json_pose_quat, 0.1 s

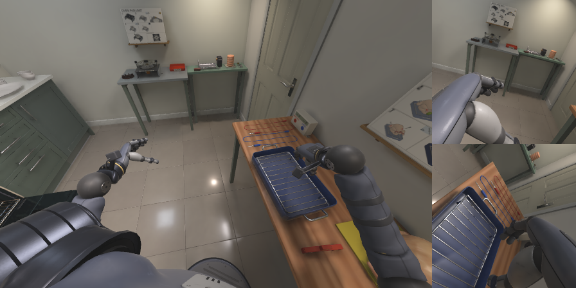R 564 -179 1073, 22 -31 -92, 85 53 2, 62, tips 15 8 124, 24 86 126, 7 85 125, -10 41 66, -21 39 59. L 398 421 1091, 75 -34 -57, -54 -82 -21, 96, tips 15 12 123, 21 -106 124, 4 -106 125, -13 -107 122, -28 -104 102. Base. Camera 126 29 1533, 65 25 -72, 35 -94 0
{"right": {"position": [0.564, -0.179, 1.073], "rotation": [0.175, 0.477, 0.857, -0.085], "gripper": 0.062, "thumb": [0.015, 0.008, 0.124], "index": [0.024, 0.086, 0.126], "middle": [0.007, 0.085, 0.125], "ring": [-0.010, 0.041, 0.066], "little": [-0.021, 0.039, 0.059]}, "left": {"position": [0.398, 0.421, 1.091], "rotation": [0.039, 0.833, -0.301, 0.462], "gripper": 0.096, "thumb": [0.015, 0.012, 0.123], "index": [0.021, -0.106, 0.124], "middle": [0.004, -0.106, 0.125], "ring": [-0.013, -0.107, 0.122], "little": [-0.028, -0.104, 0.102]}, "base": [0.000, 0.000, 0.000]}

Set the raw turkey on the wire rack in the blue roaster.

{"right": {"position": [0.564, -0.179, 1.072], "gripper": 0.063, "thumb": [0.015, 0.007, 0.124], "ring": [-0.010, 0.040, 0.065]}, "base": [0.001, 0.000, -0.006]}
